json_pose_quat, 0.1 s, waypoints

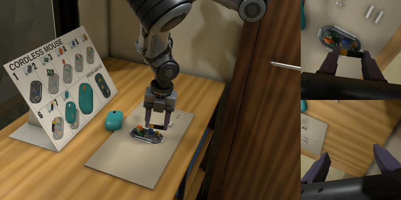R 501 -207 286, 3 13 -99, 54 -83 -9, 94. L 342 164 66, 6 -3 -100, -96 -28 -5, 49. Base. Camera 67 952 646, 31 -80 -51, -92 -39 5
{"right": {"position": [0.501, -0.207, 0.286], "rotation": [0.059, -0.957, -0.281, -0.033], "gripper": 0.094}, "left": {"position": [0.342, 0.164, 0.066], "rotation": [0.006, -0.799, 0.600, -0.035], "gripper": 0.049}, "base": [0.000, 0.000, 0.000]}

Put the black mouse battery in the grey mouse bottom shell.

{"right": {"position": [0.500, -0.207, 0.286]}, "left": {"position": [0.353, 0.172, 0.052], "rotation": [-0.002, -0.711, 0.703, 0.000], "gripper": 0.043}}
